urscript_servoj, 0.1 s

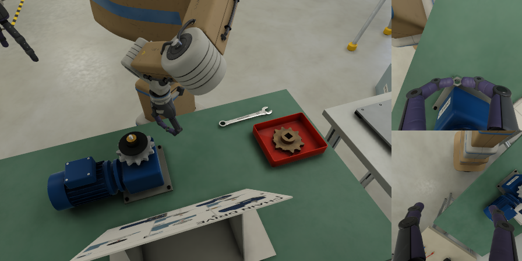R joints 120 25 -101 107 -83 27 82, 362 -191 339, 0 0 -100, 0 100 0, 126, tips 0 -74 146, 0 74 147. L joints 79 23 -118 125 -68 -27 92, 227 194 70, 0 -1 -100, 13 99 -1, 13, tips 0 16 129, 0 -13 130. Torso joints 659. Base. Camera 604 595 718, -51 -38 -77, -54 84 -6
servoj([2.1005, 0.4278, -1.7696, 1.8713, -1.4550, 0.4628, 1.4226]) # right
rq_move(0) # right
set_thumb([0.000, -0.074, 0.146]) # right
set_index([0.000, 0.074, 0.147]) # right
servoj([1.3811, 0.4048, -2.0516, 2.1895, -1.1955, -0.4700, 1.6058]) # left
rq_move(229) # left
set_thumb([0.000, 0.016, 0.129]) # left
set_index([0.000, -0.013, 0.130]) # left
set_torso([0.659])
set_base([0.000, 0.000, 0.0000])

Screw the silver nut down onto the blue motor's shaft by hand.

servoj([1.5747, 0.3954, -2.0179, 2.3098, -1.2299, -0.2973, 2.0287]) # left
rq_move(255) # left
set_thumb([0.000, 0.013, 0.128]) # left
set_index([0.000, -0.008, 0.128]) # left
set_base([0.000, 0.000, 0.0004])
